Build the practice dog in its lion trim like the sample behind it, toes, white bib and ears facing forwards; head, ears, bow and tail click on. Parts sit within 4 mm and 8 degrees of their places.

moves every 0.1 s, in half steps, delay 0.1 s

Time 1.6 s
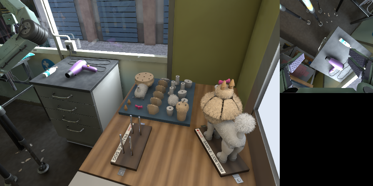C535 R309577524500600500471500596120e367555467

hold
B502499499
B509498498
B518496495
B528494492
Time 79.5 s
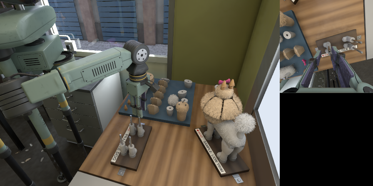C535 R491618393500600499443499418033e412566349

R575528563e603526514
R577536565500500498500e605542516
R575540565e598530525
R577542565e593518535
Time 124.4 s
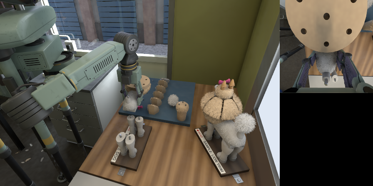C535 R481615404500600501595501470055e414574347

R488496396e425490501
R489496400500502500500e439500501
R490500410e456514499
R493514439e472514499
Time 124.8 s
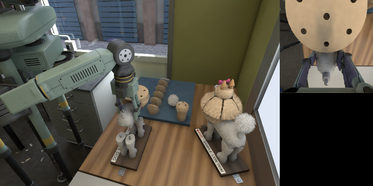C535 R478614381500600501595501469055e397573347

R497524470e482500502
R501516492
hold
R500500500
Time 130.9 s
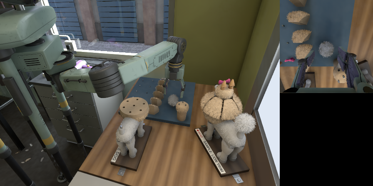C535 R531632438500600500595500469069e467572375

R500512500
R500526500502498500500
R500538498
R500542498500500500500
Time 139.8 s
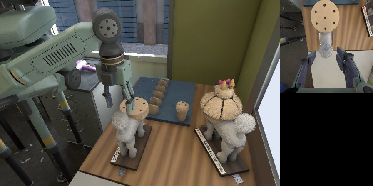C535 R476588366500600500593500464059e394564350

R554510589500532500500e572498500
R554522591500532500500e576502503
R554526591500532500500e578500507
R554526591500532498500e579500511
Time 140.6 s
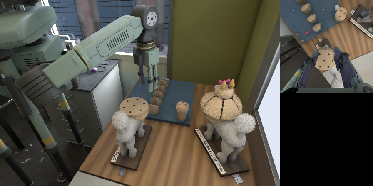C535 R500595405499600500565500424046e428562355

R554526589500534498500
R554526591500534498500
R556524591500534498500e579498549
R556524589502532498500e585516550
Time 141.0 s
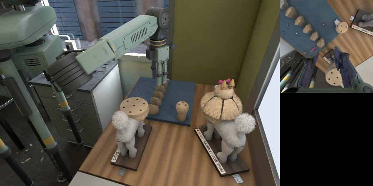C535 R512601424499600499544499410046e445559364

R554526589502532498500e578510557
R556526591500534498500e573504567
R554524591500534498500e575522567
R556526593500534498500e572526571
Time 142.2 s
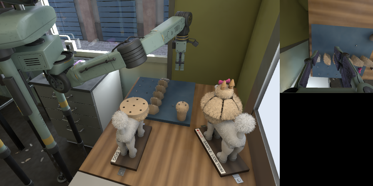C535 R547617482499600500474499404046e486567414

R511518511500506498500
hold
hold
hold
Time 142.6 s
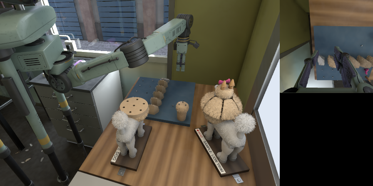C535 R549620485500600499470499405046e487570420

B499500500
B491501499
B476503498
B461505496
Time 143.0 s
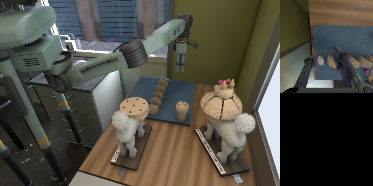C535 R547621484500600499470499405046e486570419

B452507495
B451507495
B458505496
B470503498
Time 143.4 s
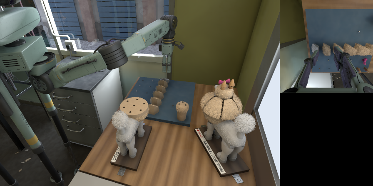C535 R527620483500600499468500405046e467570418

B487502499
hold
hold
hold
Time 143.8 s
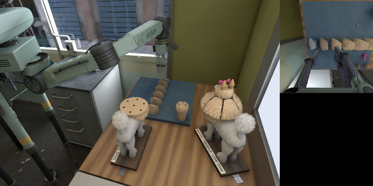C535 R522620482500600499468500405046e459570418

hold
hold
hold
hold
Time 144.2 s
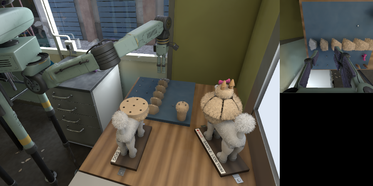C535 R522620482500600499468500405046e459570418

hold
R500510504
R501524506
R501538510
R501544510502498500500
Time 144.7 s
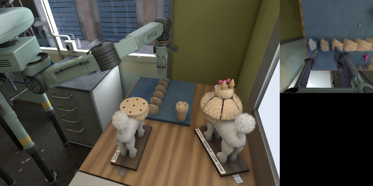C535 R522623483500600499468499405046e459571418

R501538508
R500528502
R500514502
hold
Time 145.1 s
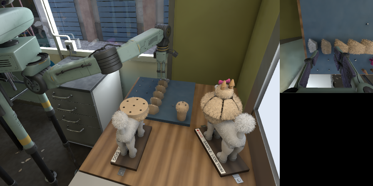C535 R522631485500600500469500405046e461575418

hold
R500500500
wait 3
R500502500
hold
hold
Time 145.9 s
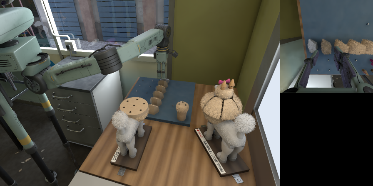C535 R522631485500600500469500405046e461575418

hold
R500512500
R502528500
R502542500
R500548500
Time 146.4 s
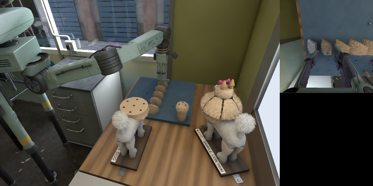C535 R522634485500600500469500405046e461576418

R500548498
R500546500
R500542500
R500532500
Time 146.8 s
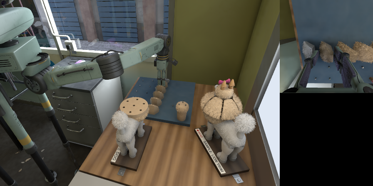C535 R522644485500600500469500405046e462581417

R500516500
hold
hold
R500498500500500500485
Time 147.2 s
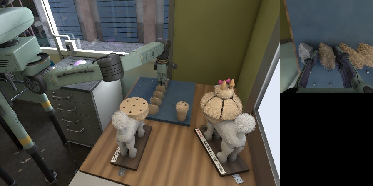C535 R522649485500600500469500405046e462583417

hold
hold
hold
hold
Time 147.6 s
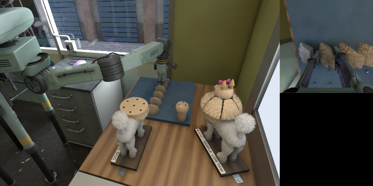C535 R522648485500600500469500405035e462583417

hold
R500500500500500500495
hold
hold
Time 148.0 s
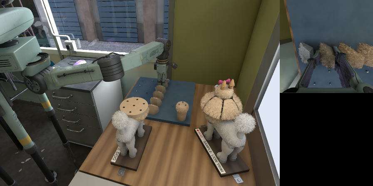C535 R522648485500600500469500405035e462583417

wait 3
R500482500
R498458498
R495430491498494500500
R492418479498482500500
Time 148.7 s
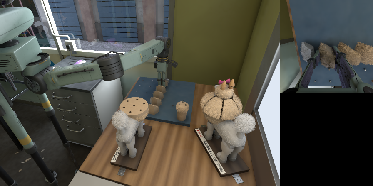C535 R522644485500600500469500405035e462581416

R485422458500464500500
R477442439500448502500
R472454428500440502500
R470462428500438502500
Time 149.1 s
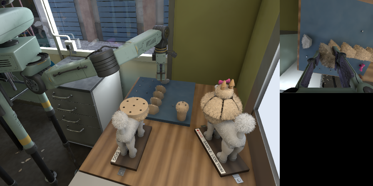C535 R519629476501600500493500400035e458573409

R472466428500438502500
R472466428500438502500
R472466428500438500500
R472466428498438500500
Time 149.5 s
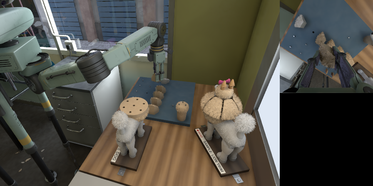C535 R512620460500600501540500408035e451570394

R472466430498438502500
R472464428498436502500
R472466428500438502500
R470466426500436502500
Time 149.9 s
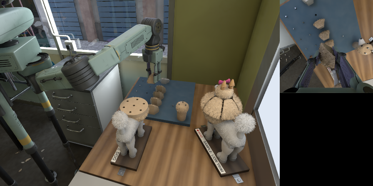C535 R506613445501600500577499436035e443569382

R472466428500438502500
R472466428498438502500
R472466428498436500500e456496461
R472468426500436500500e450486462
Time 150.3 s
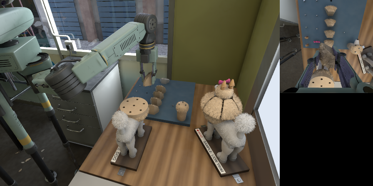C535 R499605429501600500598500479035e434570372

R470474426500436502500e452490464
R470482428500436502500e449486468
R472492428500436502500e451496468
R472494426498436500500e447498468
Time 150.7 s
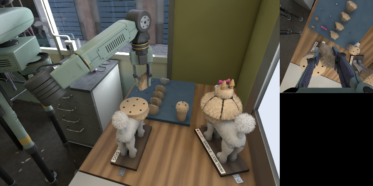C535 R493599413500600501597499526035e423568363

R472498428498436500500e447494472
R472498428500436502500e451504472
R472498426500436502500e446498476
R472498428500438500500e448498478
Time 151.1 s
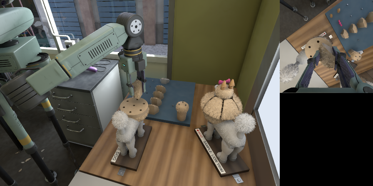C535 R487599398500600501573499568035e412568357

R473498437498444500500e451490484
R478504445498452500500e459494487
R486516464500468502500e475508489
R492526481500482502500
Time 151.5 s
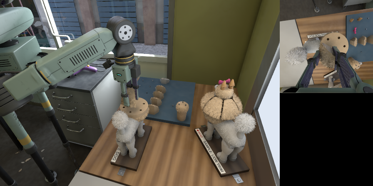C535 R481598383500600500540500592035e401567353

R499518494
R500506498
hold
hold
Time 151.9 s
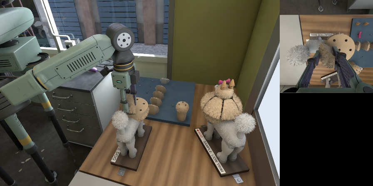C535 R480602381499600500532500595035e399569352

R502502502500498498500
R502506502
R502510500
R500512500
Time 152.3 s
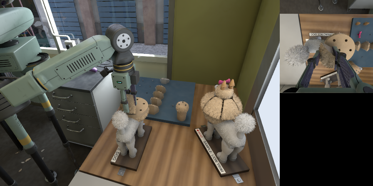C535 R480603381500600500531500595035e399570351

R500512500
R500510500
R500512500
R500512500
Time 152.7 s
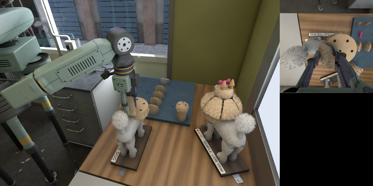C535 R480605381500600500531500595035e399571351

R500508500
hold
hold
R500500500500500500510
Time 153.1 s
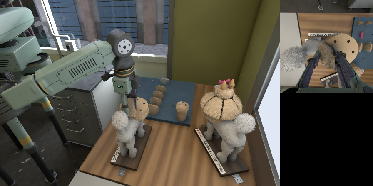C535 R480607381500600500531500595035e399572351

hold
hold
hold
hold
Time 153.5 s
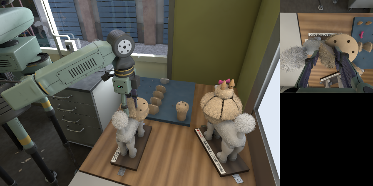C535 R480607381500600500531500595045e399572351

hold
R500480500
R500456500
R502428502
R505416511
R512436534
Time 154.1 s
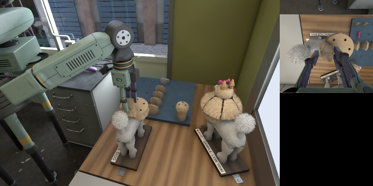C535 R480598381500600500531500595045e400568353

R522470557
R532508576
R536534589e550496524
R538544591e551500526
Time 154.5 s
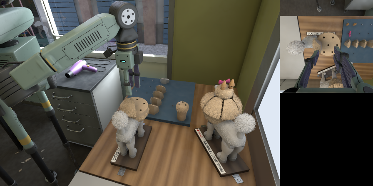C535 R485590392500600500531500595045e408562358

R538544591
R538546593
R538546593
R538546591
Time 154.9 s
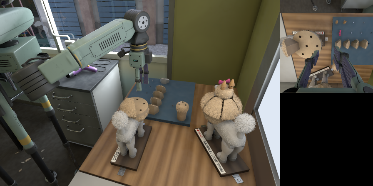C535 R493600412500600500531500595045e421563364

R538546591
R538544591
R536544591
R536544589
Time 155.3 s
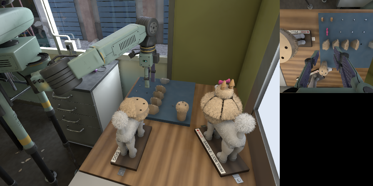C535 R502610432499600500531500595045e435566374

R538544589
R538544591
R538544593
R536542589
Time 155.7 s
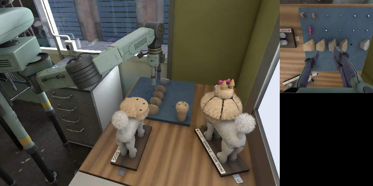C535 R510620452499600500531500595045e448570388

R535542583
R524540557
R514532532
R507518511
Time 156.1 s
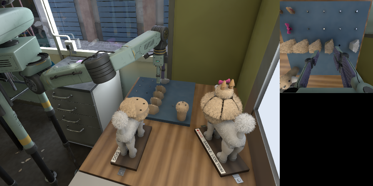C535 R517629469499600500531501595045e456575402

hold
R500500498
hold
R500504500
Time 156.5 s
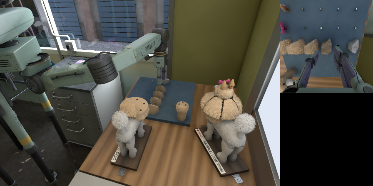C535 R517631470500600500531500595045e457577403

R500520500
R500540500
R500556500
R500562500
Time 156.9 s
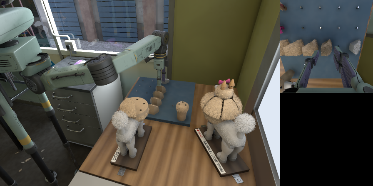C535 R517636470500600500531500595045e458578403

R500558498
R500546500
R500526500
hold
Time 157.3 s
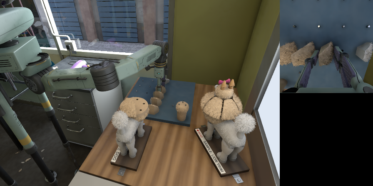C535 R518648470500600500531500595045e459584402

hold
R500498500500500498486
hold
hold
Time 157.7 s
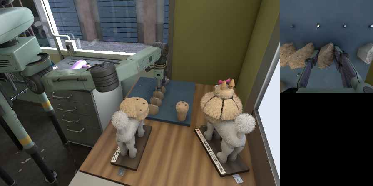C535 R517649470500600500531500595043e458585401

hold
hold
hold
hold
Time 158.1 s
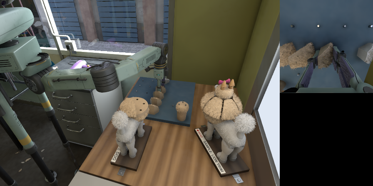C535 R517649470501600500531500595034e458585401

hold
R500480500
R500456498500502500500
R497434492500506502500
R496426483500512502500e487456494
R493440477500516500500
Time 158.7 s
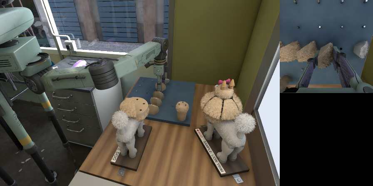C535 R517640470500600500533500594034e458581401

R491458473500518500500
R490464463500526500500
R486460450500536502500
R480452431500546502500
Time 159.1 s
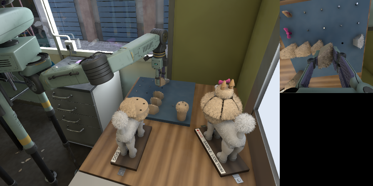C535 R515629464501600500547499588034e454573397

R477448417500556500500
R474446408500562500500
R474446408500562502500e452486442
R474448412500562502500e454492446
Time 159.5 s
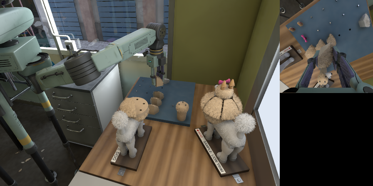C535 R510618446501600500578499562034e444566385

R474448410500562502500
R474446410500562502500
R474446408500562500500
R476448411500562500500e452490462
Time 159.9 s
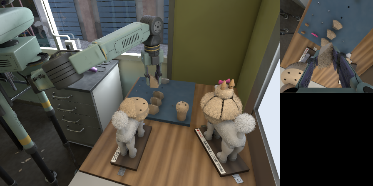C535 R504606427500600500598500520034e432562375

R476448411500562502500e456496467
R476448409500562502500
R474446408500562500500
R474446412500562500500
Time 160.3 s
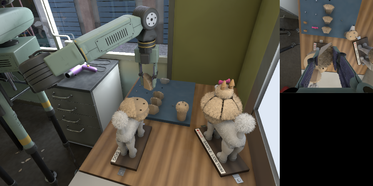C535 R499595407500600501596500474034e421558368

R475452417500558502500e461484487
R481470435498544502500e480504486
R486486450498534502500e485508486
R490506461498528500500
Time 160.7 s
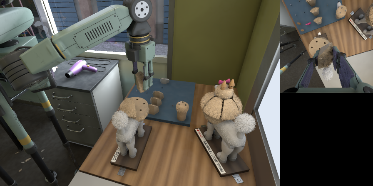C535 R494585390500600501577500437034e412555364

R491526471500520500500e486520480
R496556483500512500500e491536475
R501578494
R500570500
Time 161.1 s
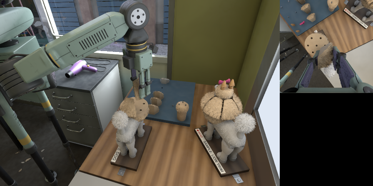C535 R492591383500600500566500425034e410559360

R498550500
R500526500
hold
hold
